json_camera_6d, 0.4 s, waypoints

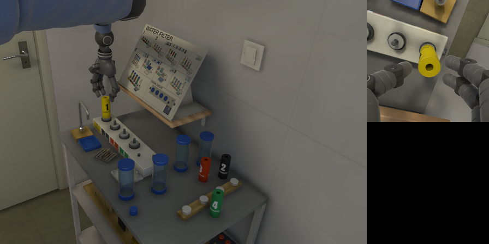R -350 -124 1406, -11 84 53, -79 -40 47, 49, tips 0 -36 176, 15 35 178, -15 35 178. Base. Camera 814, 8 -86 -51
{"arm": {"position": [-0.350, -0.124, 1.406], "rotation": [-0.607, 0.367, -0.705, -0.788, -0.396, 0.471], "gripper": 0.049, "thumb": [0.000, -0.036, 0.176], "index": [0.015, 0.035, 0.178], "middle": [-0.015, 0.035, 0.178]}, "base": [0.000, 0.000, 0.000]}

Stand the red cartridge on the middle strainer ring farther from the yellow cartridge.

{"arm": {"position": [-0.307, -0.128, 1.352], "rotation": [-0.546, 0.393, -0.739, -0.831, -0.362, 0.422], "gripper": 0.050, "thumb": [0.000, -0.036, 0.176], "index": [0.015, 0.035, 0.178], "middle": [-0.015, 0.036, 0.178]}, "base": [0.000, 0.000, -0.001]}
